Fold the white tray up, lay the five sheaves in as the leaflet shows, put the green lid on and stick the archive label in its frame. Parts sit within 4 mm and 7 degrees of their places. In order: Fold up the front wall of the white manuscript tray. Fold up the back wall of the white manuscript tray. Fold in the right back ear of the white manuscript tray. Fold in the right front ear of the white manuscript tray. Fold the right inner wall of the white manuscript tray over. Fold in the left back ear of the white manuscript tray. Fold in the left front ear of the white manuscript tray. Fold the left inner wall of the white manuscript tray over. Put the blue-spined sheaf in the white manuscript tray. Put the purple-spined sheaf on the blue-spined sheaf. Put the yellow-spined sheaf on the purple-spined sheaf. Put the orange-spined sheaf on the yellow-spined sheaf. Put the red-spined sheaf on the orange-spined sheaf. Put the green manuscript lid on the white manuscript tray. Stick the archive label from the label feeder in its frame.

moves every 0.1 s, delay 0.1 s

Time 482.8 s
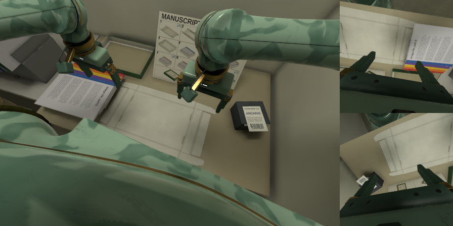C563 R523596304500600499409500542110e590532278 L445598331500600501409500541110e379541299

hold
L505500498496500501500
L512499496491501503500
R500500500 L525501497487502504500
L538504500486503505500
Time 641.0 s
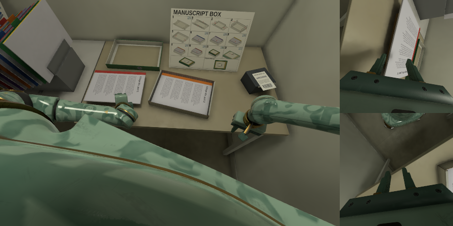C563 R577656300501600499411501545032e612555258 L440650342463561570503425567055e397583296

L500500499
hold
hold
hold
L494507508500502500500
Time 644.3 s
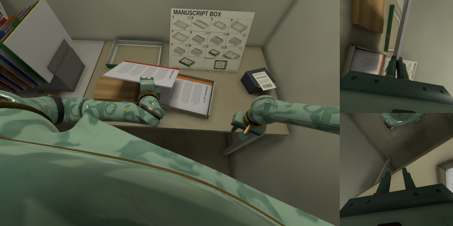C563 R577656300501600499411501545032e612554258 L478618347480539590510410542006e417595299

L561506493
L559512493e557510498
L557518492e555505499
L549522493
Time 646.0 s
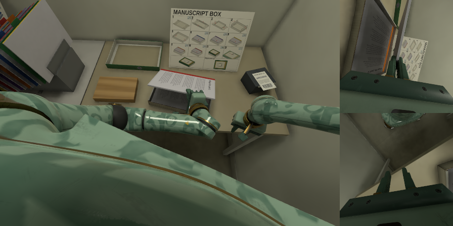C563 R576656300501600499411501545032e612554258 L520630341484539591512410541006e457602296

L501524506
L501520507
L502511508
L503503508
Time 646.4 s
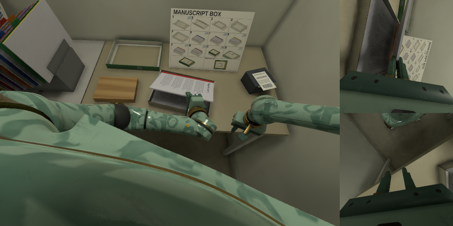C563 R576656300501600499411501545032e612554258 L521639344485538591512409540006e459601297

hold
hold
L499498497
L498499495
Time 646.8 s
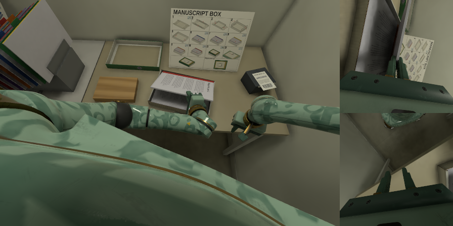C563 R576656300501600499411501545032e612554258 L522640346485538591512409540006e460600297

L498502496
L499506498
L499511496499500501500e503499500
L499516492496500501500
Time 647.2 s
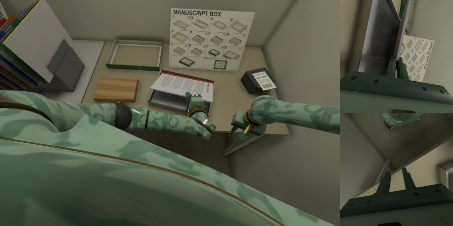C563 R577656300501600499411501545032e612554258 L521641345485538591512409540006e460601297

L498520491494500501500
L498522492493500501500
L498522494492500501500
L499521496492500501500
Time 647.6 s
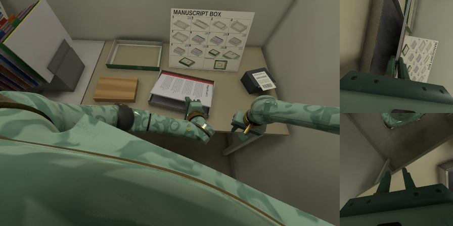C563 R577656300501600499411501545032e612554258 L521648343484540590514410542009e462602295

L499514498494500501495
L499507500494500501513
hold
L500497499
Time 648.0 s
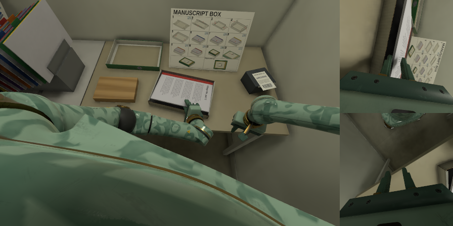C563 R576656300501600499411501545032e612554258 L520654341484545588515413547025e462602294

L497491488
L495485478499500500500
L502484475494500502500
L510486480489500503500e505502494
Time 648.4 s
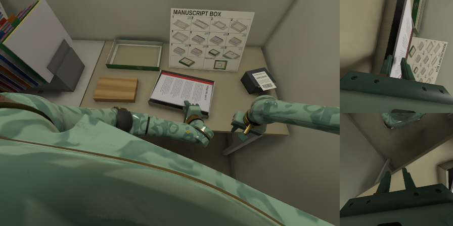C563 R576656300501600499411501545032e612554258 L519652337484548586515415550025e459603292

L500486491491500503500e497500500
L483484502
L472483507
L472483508
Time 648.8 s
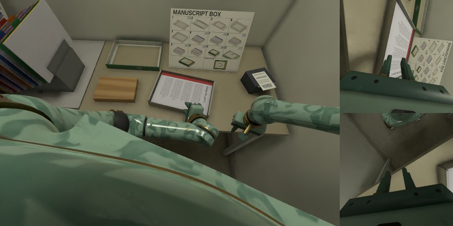C563 R576656300501600499411501545032e612554258 L518645332482556581518421559025e456604292

L482489505
hold
hold
hold
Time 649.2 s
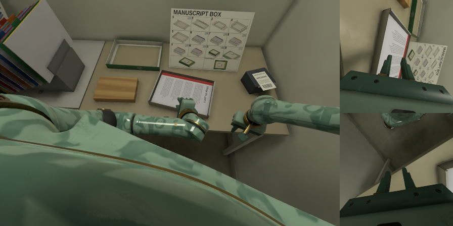C563 R577656300501600499411501545032e612554258 L511641335482556581518421559025e448605293

hold
hold
hold
B500502498
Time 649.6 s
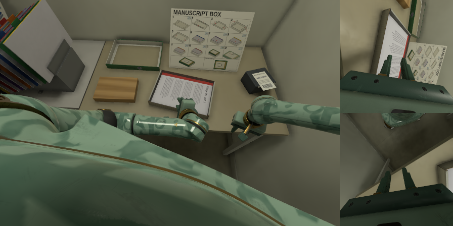C563 R577656300501600499411501545032e612554258 L511641335482556581518421559025e449605293

B499508494
B498516488
B498525482
B498533476
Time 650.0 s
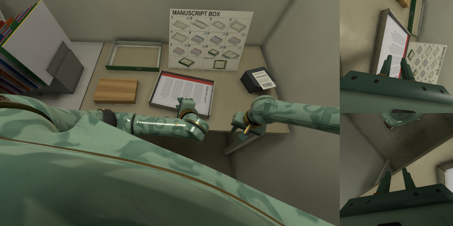C563 R576656300501600499411501545032e613554259 L511641335482556581518421559025e449605292

B498541470
B498547466
B498551463
B497553461
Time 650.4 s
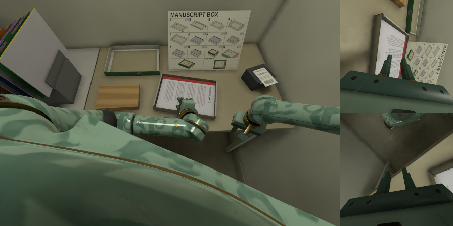C563 R576656300501600499411501545032e614554259 L511641335482556581518421559025e450605291

B497554460
B498554460
B498553461
B497549464
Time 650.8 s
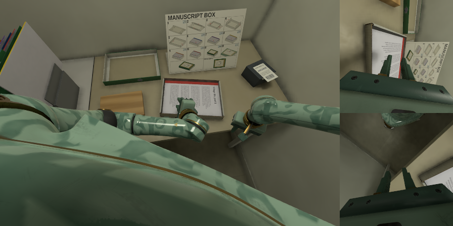C563 R576656300501600499411501545032e614554259 L511641335482556581518421559025e450605291

B497544468
B498538472
B498531478
B499523484
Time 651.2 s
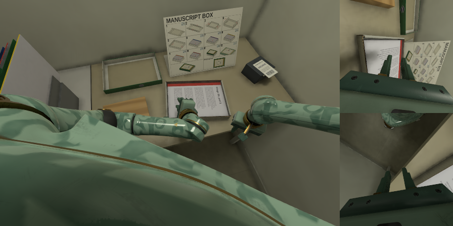C563 R577656300501600499411501545032e614554259 L511641335482556581518421559025e450605292

B499513490
hold
hold
hold
